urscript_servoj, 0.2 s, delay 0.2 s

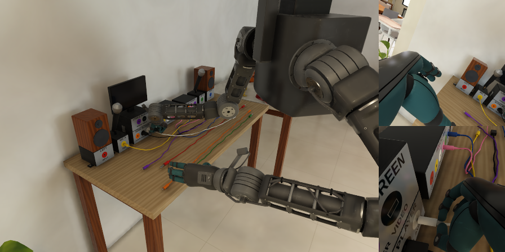R joints 5 14 10 81 -23 -87 141, 453 -532 32, 45 -24 -86, -74 -64 -20, 0, tips 17 36 107, 22 53 107, 7 45 63, -10 43 56. L joints -31 51 -15 134 61 -11 35, 346 102 246, 9 -89 -44, -99 -2 -15, 96, tips 15 12 123, 21 -106 124, 4 -106 125, -13 -107 122. Torso joints 491. Base. Camera 447 744 726, -14 -88 -46, -99 16 -1
servoj([0.0824, 0.2484, 0.1681, 1.4203, -0.3947, -1.5225, 2.4633]) # right
rq_move(255) # right
set_thumb([0.017, 0.036, 0.107]) # right
set_index([0.022, 0.053, 0.107]) # right
set_middle([0.007, 0.045, 0.063]) # right
set_ring([-0.010, 0.043, 0.056]) # right
servoj([-0.5342, 0.8842, -0.2612, 2.3327, 1.0722, -0.1874, 0.6055]) # left
rq_move(0) # left
set_thumb([0.015, 0.012, 0.123]) # left
set_index([0.021, -0.106, 0.124]) # left
set_middle([0.004, -0.106, 0.125]) # left
set_ring([-0.013, -0.107, 0.122]) # left
set_torso([0.491])
set_base([0.000, 0.000, 0.0000])

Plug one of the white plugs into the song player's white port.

servoj([0.1179, 0.2637, 0.1705, 1.3921, -0.3914, -1.5136, 2.4495]) # right
set_thumb([0.019, 0.047, 0.101]) # right
set_index([0.021, 0.046, 0.104]) # right
servoj([-0.5167, 0.8694, -0.2692, 2.3267, 1.0674, -0.1988, 0.6063]) # left
set_base([0.000, 0.000, -0.0003])
